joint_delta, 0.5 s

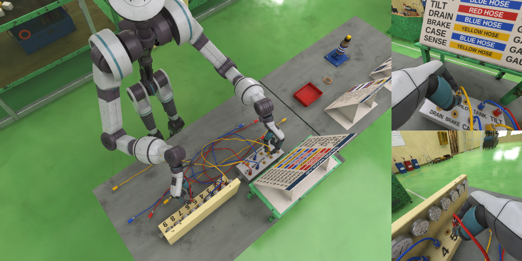R joints 21 21 -18 114 -12 -88 103, 683 -245 119, 54 25 -80, 33 -94 -7, 0, tips 19 44 153, 24 73 155, 9 56 79. L joints 25 30 -11 102 28 -64 63, 743 266 122, 27 -55 -79, -85 -53 7, 0, tips 21 -44 152, 25 -73 154, 9 -56 79. Torso joints 562. Base. Camera 1021 -468 1580, -38 30 -88, 62 78 0

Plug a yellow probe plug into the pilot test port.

R499500500501498501501500t503511497i502488496m500500499 L499500501502495501502500t504490497i500508497m500500499 B500500500
